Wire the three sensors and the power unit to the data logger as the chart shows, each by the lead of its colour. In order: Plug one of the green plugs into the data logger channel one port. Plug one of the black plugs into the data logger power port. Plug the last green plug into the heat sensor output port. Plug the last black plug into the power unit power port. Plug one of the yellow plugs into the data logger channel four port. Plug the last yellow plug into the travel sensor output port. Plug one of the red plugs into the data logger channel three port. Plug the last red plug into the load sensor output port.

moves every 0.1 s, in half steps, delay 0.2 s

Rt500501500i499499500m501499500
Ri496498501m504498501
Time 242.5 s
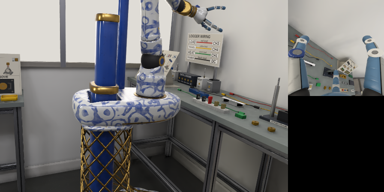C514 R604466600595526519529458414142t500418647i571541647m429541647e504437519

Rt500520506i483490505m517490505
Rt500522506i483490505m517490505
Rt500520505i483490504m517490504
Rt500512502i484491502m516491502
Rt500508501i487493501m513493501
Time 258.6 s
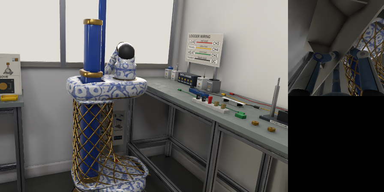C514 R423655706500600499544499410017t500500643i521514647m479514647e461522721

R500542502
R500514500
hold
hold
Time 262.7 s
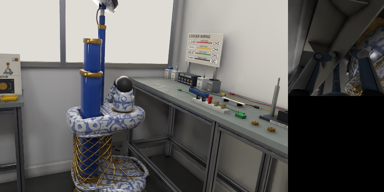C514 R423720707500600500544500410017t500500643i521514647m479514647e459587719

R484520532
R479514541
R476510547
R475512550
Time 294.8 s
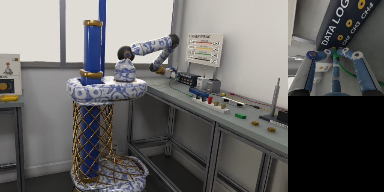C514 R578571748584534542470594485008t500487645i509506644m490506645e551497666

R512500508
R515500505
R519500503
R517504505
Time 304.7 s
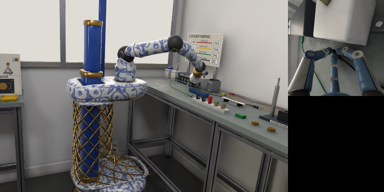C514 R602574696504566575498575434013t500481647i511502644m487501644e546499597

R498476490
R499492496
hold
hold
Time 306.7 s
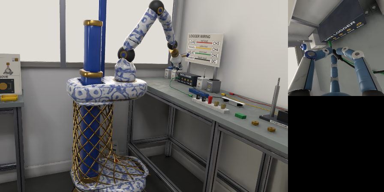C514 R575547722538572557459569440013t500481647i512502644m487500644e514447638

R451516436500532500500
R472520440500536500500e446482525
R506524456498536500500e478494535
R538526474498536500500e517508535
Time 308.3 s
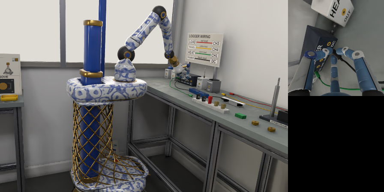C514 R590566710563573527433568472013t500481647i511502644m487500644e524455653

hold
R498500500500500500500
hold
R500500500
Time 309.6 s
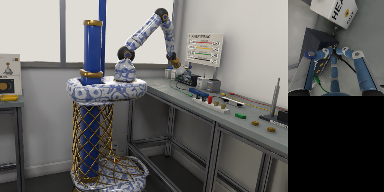C514 R595569712563573526433569472013t500481647i511502644m487500644e528459655

R507500505
R506500501502500498500
R506500499506500487500
R504502499511500473500
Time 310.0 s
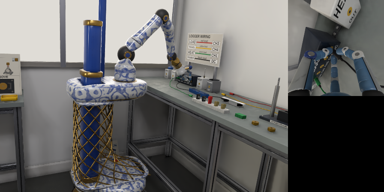C514 R596569713564572526433569473013t500481647i511503644m487501644e529460655

R504502501514500467500
R504500501516500466500
R505502503516500466500
R505506503516500466500
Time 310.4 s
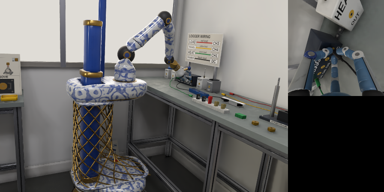C514 R597569713575558531447581478013t500482646i511503644m487502644e536466652

R507504503513500471500
R508498500510502478500
R508496500506502487500
R507500503
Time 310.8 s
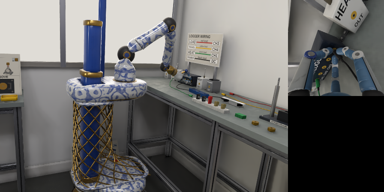C514 R597570713585538536465592486013t500481647i512503644m488504645e543474654

hold
hold
hold
Rt500490500i507504499m493504499
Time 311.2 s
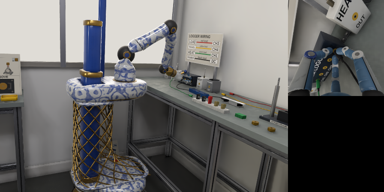C514 R597569713587535536468594487013t500481647i512502644m489504644e543475654

hold
R506500501t500486500i506505499
Rt500484501i506505499m492504499
Rt500481502i507504500m494503500
Rt500479503i505503501m497502501
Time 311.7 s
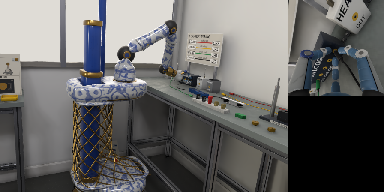C514 R597569713587534536468594487026t500475644i518506642m482508643e544476654

Rt500480505i503501501
Rt500488506m501500501
Rt500495505
hold
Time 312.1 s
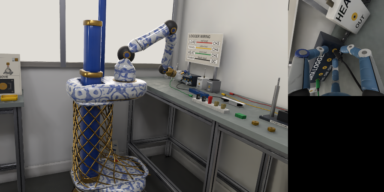C514 R597569713587534536468594487037t500470645i523509643m478510644e544476654

hold
Rt500492503
R509504502498498502500t500501501i502506504m499503503
R500510500498492502500t500507501i497503504m503500503
R491514498498486502500t500511500i493500503m507498502
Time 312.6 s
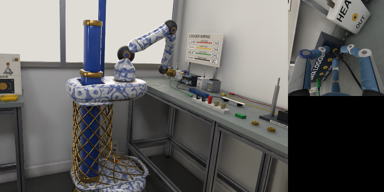C514 R596569713587533536469594488035t500472646i523510644m479510644e544476654

R491510496t500512500i491496501m510495501
Ri489494500m507496500
R498502498t500505500i495497500m505497500
Rt500502500i495497500m504498500
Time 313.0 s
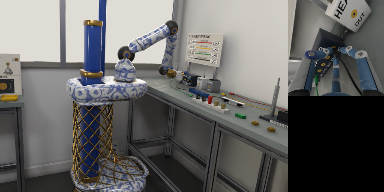C514 R595571713584534541469594485018t500484647i516509647m486508647e544476652

Rt500505498i495497497m506497497
R500500500t500507496i492495495m509495495
Rt500510496i490494494m511494494
Rt500511495i489494494m511494494
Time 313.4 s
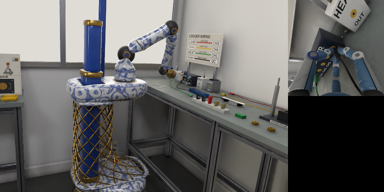C514 R595571713584534541469594485012t500485647i512507646m489506647e544476652

R502500502i488494494m512493493
R505500503t500512495i487493493
R507498505t500512494i486492492m513492492
R512498508t500512494m514491491
R514500510t500513494i485490491m515490490
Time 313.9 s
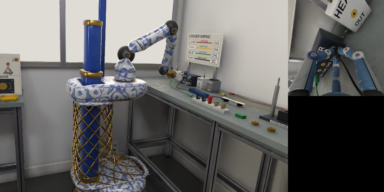C514 R595571713584534541469594485010t500487646i512507646m490506646e544476652

R514500510t500513494i484489490m516489489
R518500507i483488489m517488489
R521500504t500513493i482487488m518487488
R520504506t500515492i481487487m519487487
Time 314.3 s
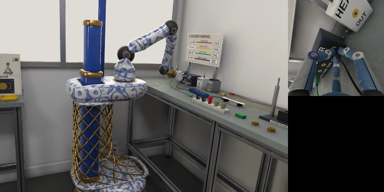C514 R596571713584534541469594485009t500488646i512508646m490507646e544476652

R516508511
R514506510i480487487m521487486
R513504506t500516491i479487486
R513502506
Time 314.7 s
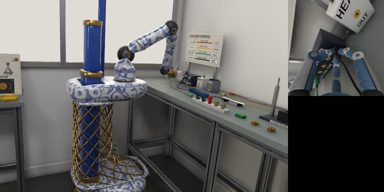C514 R597571714584534541469594485009t500488645i511508646m490507646e545477652

hold
Ri479486485m522486484
Rt500516491i478485485
R511504506
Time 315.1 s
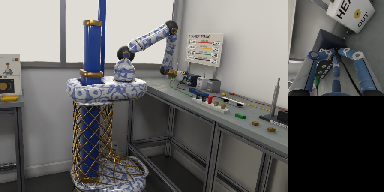C514 R597570714584534541469594485009t500489645i511508646m491507646e544476652

R504504501t500517491e499500506
R500504498
R500504498
hold
R500502500t500517490i479487485m522488485
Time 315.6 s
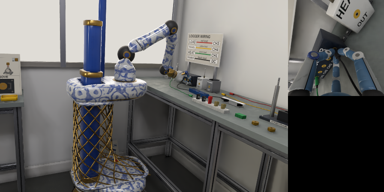C514 R597570714584534542469594485009t500488646i511507646m490506646e544476653

Rt500517491i479488486m521488486
Rt500513493i484491490m516491490
Rt500504498i494497497m506497497
Rt500499500i501500500m499500500
Rt500499500m499501500
Rt500499500i501501500m499501500
Rt500498500i501501500m498501500
Rt500495500i505503500m494504500
Rt500492500i506504500m493504500
Rt500492500i505503500
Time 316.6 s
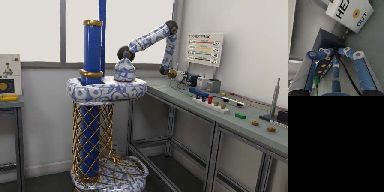C514 R597571713584534541469594485015t500484646i514508646m488507646e544476653

R500500500t500496500m496502500
hold
Ri501500500
hold
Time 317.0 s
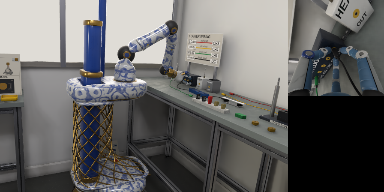C514 R597571714584534541469594485029t500477646i519511646m481511646e544476653

R500498500t500499501
R500492500
R495482497
R489472494
R477458488
R466446482t500501500
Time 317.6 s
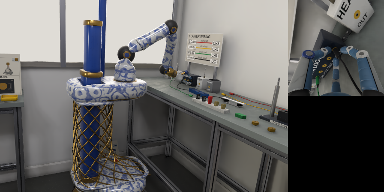C514 R596568713584534541469594485030t500477647i520511646m480511646e542473652

R461440475500502500500
R461442469498508502500
R470456461499518504500
R479472455497526505500
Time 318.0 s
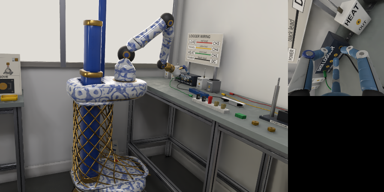C514 R589557709585535540469594485029t500477647i520511646m480511646e531460648

R486486450497532507500
R490492449498534509500
R492496447498536509500
R494498446498538509500
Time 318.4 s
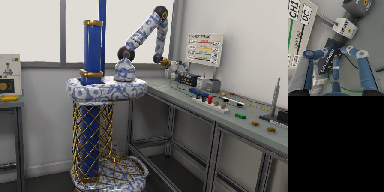C514 R584552698589539524462592491029t500478647i520511646m480511646e523454649

R496500448498538511500
R494502448498538511500
R494504446500538510500
R494504446500538510500
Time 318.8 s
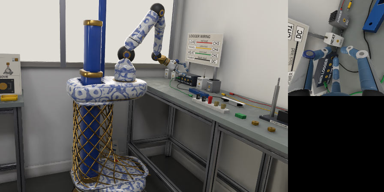C514 R583552686589545500455589501029t500478647i520511646m480511646e519451650

R496506446500538510500
R496508446500536510500
R496510446502536510500
R496510446503538507500
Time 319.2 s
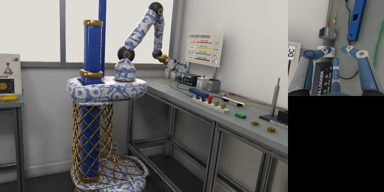C514 R581553674583551477451586514029t500478647i520511646m480511646e518450649

R494512446503538507500
R496514446504536509500
R496514446504536509500
R496516446503536507500
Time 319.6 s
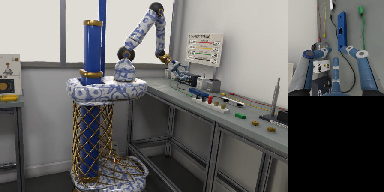C514 R579556662571557458451582530029t500478647i520511646m480511646e519451648

R495518444505536507500
R495520442505536507500
R495522444505536507500
R496522446507536505500
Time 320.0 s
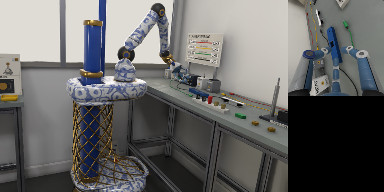C514 R578560650555563444457578545029t500478647i520511646m480511646e522453646

R495520450507532505500
R496518458505526505500
R497512472503518504500
R499506486502510502500
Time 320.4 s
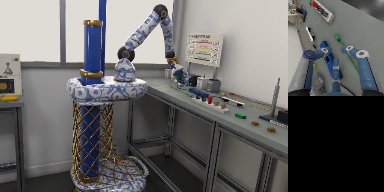C514 R576564638537567436466574558029t500478647i520511646m480511646e526455642

hold
R500500498
hold
hold
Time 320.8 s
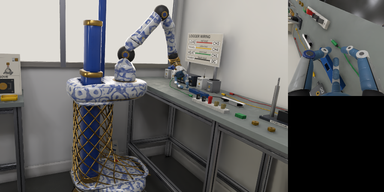C514 R576566636532569435469573561029t500478647i520511646m480511646e526455642

hold
R508508486
R517516472
R525524463e523518479
R529526458500500498500
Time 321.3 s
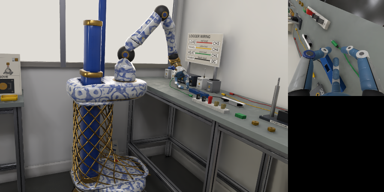C514 R577567633532569435469573561029t500478647i520511646m480511646e528456641

R529528458
R522528463
R514528477500500500500
R506524489
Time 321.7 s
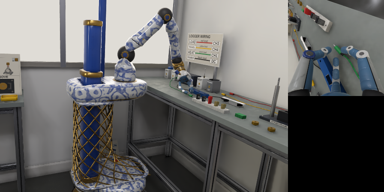C514 R583573624532568434470573561029t500478647i520511646m480511646e533461637

R503518495
R500514498
Rm499503502
Ri501506502m499505502
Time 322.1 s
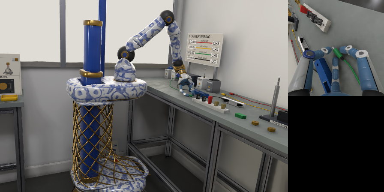C514 R584577623532568434470573561026t500478647i519507645m481507645e536463636

Rm498507503
Ri502507503
Rt500503500i491499501m509499501
Ri487497496m514497496
Ri488498496m513497496
Ri495501499m505501499
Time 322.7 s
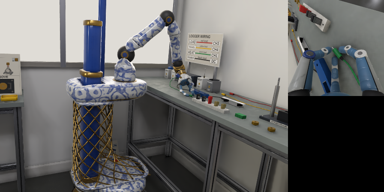C514 R584577623532568434470573561017t500480647i514504645m486504645e536464636

Ri496504500m504504500
hold
Ri497504500m503504500
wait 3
Ri484495491m516495491
hold
hold
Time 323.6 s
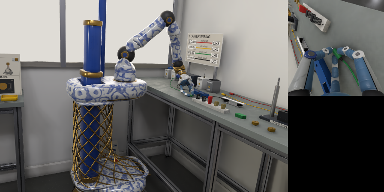C514 R584577623533568434470573561015t500481647i513504645m487503645e536464636

Ri485498492m515498492
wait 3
R500500500
hold
hold
R500494500
R500486500
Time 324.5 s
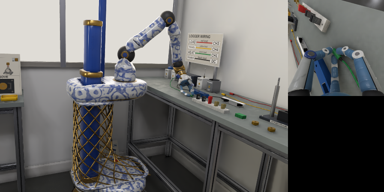C514 R584578623532568434470573561013t500481647i512502644m488501644e536464636

R499474504
R497466507
R494460511
R492462514
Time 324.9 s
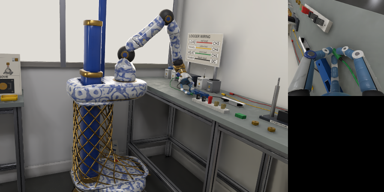C514 R584573623532568434470573561013t500481647i512502644m488501644e533461636

R494476511
hold
hold
hold
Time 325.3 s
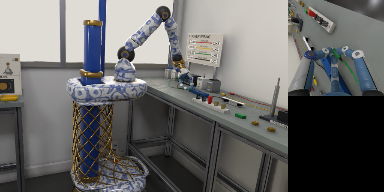C514 R582568625532568435470573561013t500481647i512502644m488501644e529457637

R498488511500492500500
R494474522500482500500
R490462532500474500500
R487456541502468502500
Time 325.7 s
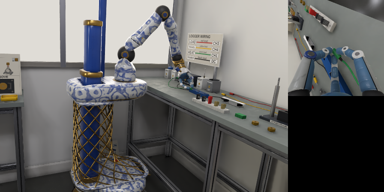C514 R582565628536568436466573559013t500481647i512502644m488501644e526455638

R486454545502466502500
R487456547502464502500
R488458545503464504500
R488458545501464504500
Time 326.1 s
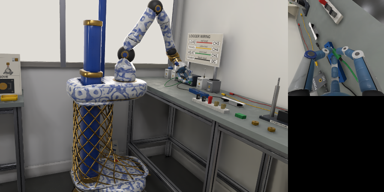C514 R580556637550569448452572550013t500481647i512502644m488501644e512447639

R488462545502464502500
R489466547502464502500
R487468547502464502500
R488470545501464504500
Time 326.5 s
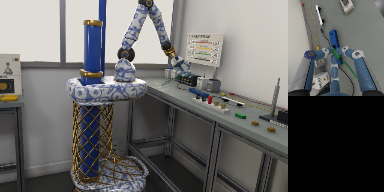C514 R578548648561571464439571536013t500481647i512502644m488501644e497441640

R492474544501464504500
R498480545502464502500
R511492545502464502500
R522502543500464502500
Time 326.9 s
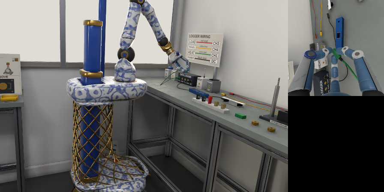C514 R576543658567572481431570519013t500481647i512502644m488501644e486439642

R532512541500464502500
R536518540502464500500
R538522540502464500500
R538526540502464500500e561514478
